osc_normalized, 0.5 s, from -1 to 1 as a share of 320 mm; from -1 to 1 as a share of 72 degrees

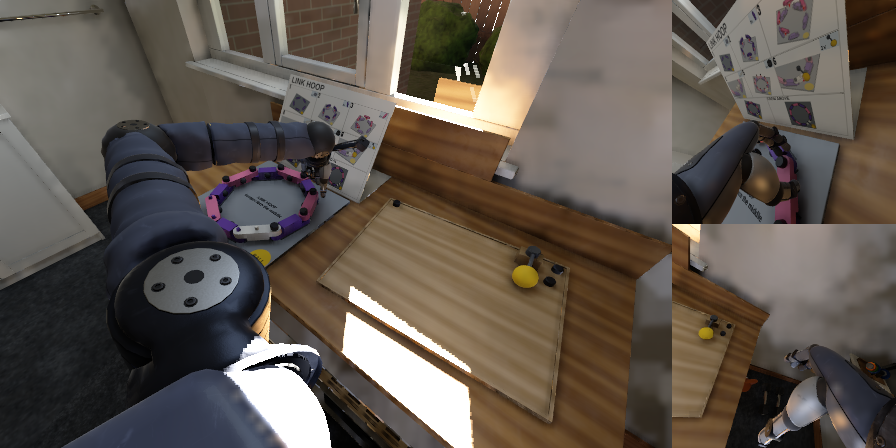R 500 -97 1061, 0 0 -100, 100 0 0, 96, tips 15 -12 123, 21 106 124, 4 106 125, -13 107 122, -28 104 102. L 432 632 815, 0 1 -100, -43 -90 -1, 43, tips 14 -17 125, 24 -75 126, 6 -76 126, -10 -40 66, -21 -39 60. Head 56 43. Camera 97 69 1284, 41 60 -69, 83 -56 0

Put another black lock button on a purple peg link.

[0.000, 0.000, 0.000, 0.000, 0.000, 0.000, -1.00, 0.000, 0.000, 0.000, 0.000, 0.000, 0.000, 0.000, 0.000, 0.000, 0.000, 0.000, 0.000, 0.000, 0.000, 0.000, 0.239, -0.356, -0.001, -0.004, 0.000, -0.182, 0.09, 0.000, 0.000, 0.000, 0.000, 0.000, 0.000, 0.000, 0.000, 0.000, 0.000, 0.000, 0.000, 0.000, 0.000, 0.000, 0.000, 0.000]
